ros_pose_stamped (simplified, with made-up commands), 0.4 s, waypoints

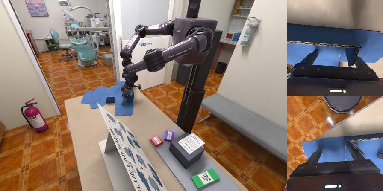R 480 -149 26, 0 0 -100, 1 100 0, 90. L 524 73 17, 38 0 -92, 1 100 0, 110. Base. Camera 479 922 635, -12 -81 -57, -99 13 2
right_pose: {position: {x: 0.4803, y: -0.1490, z: 0.0259}, orientation: {x: 0.003, y: 1.000, z: 0.000, w: 0.002}}
right_gripper: {position: 0.0899}
left_pose: {position: {x: 0.5239, y: 0.0727, z: 0.0173}, orientation: {x: 0.004, y: 0.981, z: -0.001, w: 0.195}}
left_gripper: {position: 0.1100}
base: {forward: 0.0000, left: 0.0000, turn_left: 0.000}

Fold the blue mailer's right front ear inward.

right_pose: {position: {x: 0.4616, y: -0.1237, z: 0.0239}, orientation: {x: 0.003, y: 1.000, z: 0.000, w: 0.001}}
right_gripper: {position: 0.0900}
left_pose: {position: {x: 0.5248, y: 0.0727, z: 0.0007}, orientation: {x: 0.005, y: 0.981, z: -0.002, w: 0.191}}
base: {forward: 0.0000, left: 0.0001, turn_left: 0.000}
